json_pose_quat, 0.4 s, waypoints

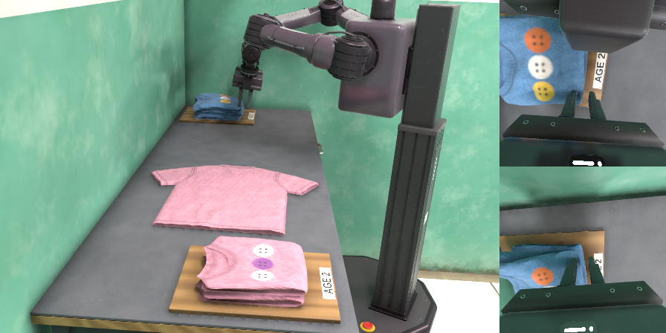R 627 -187 851, 11 6 -99, -88 -46 -13, 22. L 575 -89 852, 18 -8 -98, -87 -47 -13, 22. Base. Camera -350 1508 1317, 45 -81 -37, -87 -50 3
{"right": {"position": [0.627, -0.187, 0.851], "rotation": [0.056, -0.855, 0.514, -0.032], "gripper": 0.022}, "left": {"position": [0.575, -0.089, 0.852], "rotation": [0.014, -0.851, 0.516, -0.100], "gripper": 0.022}, "base": [0.000, 0.000, 0.000]}

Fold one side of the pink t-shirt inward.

{"right": {"position": [0.617, -0.188, 0.901], "rotation": [0.045, -0.856, 0.515, -0.022]}, "left": {"position": [0.564, -0.089, 0.902], "rotation": [0.003, -0.852, 0.515, -0.091]}}
